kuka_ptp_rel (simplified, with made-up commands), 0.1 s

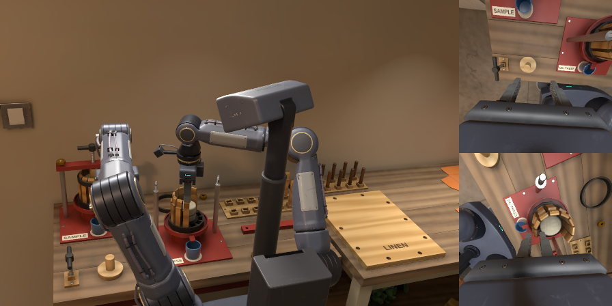R joints -22 41 43 75 -36 93 -8, 390 75 190, 0 0 -100, 96 -26 0, 17. L joints 6 -7 10 101 -19 88 5, 331 285 212, 0 0 -100, -1 -100 0, 62. Torso joints 430. Base. Camera -809 387 988, 83 -30 -46, -31 -95 7

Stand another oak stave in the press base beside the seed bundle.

R: PTP_REL {A1 1.32, A2 -0.83, A3 1.39, A4 -1.81, A5 -0.32, A6 2.63, A7 -1.97}
R: GRIP(23.9)
